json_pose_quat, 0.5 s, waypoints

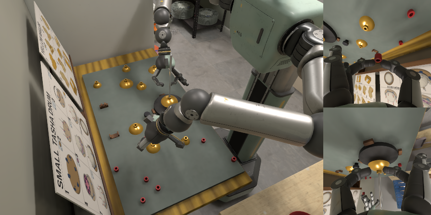R 440 -100 973, 13 56 -82, -98 22 0, 24, tips 0 -22 129, 23 92 138, 0 20 131, -23 94 135. L 634 197 1044, 29 -45 -84, 77 63 -7, 10, tips 0 16 129, 23 -86 142, 0 -11 131, -23 -79 144. Base. Camera 731 629 1680, -23 -63 -74, -94 34 0
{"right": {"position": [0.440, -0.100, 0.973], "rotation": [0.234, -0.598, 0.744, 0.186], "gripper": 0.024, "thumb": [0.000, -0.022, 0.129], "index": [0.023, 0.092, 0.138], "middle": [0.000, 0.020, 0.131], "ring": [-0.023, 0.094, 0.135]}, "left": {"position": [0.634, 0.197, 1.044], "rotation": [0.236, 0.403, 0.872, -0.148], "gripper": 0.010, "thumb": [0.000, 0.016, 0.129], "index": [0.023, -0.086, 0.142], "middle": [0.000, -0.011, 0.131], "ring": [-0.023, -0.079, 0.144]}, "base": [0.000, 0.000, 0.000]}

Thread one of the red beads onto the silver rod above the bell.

{"right": {"position": [0.463, -0.135, 0.974], "rotation": [0.256, -0.467, 0.833, 0.150], "gripper": 0.025, "index": [0.023, 0.098, 0.133], "ring": [-0.023, 0.102, 0.130]}, "left": {"position": [0.577, 0.124, 1.126], "rotation": [0.226, 0.465, 0.840, -0.163], "gripper": 0.000, "thumb": [0.000, 0.009, 0.125], "index": [0.023, -0.084, 0.143], "middle": [0.000, 0.000, 0.124], "ring": [-0.023, -0.078, 0.145]}}
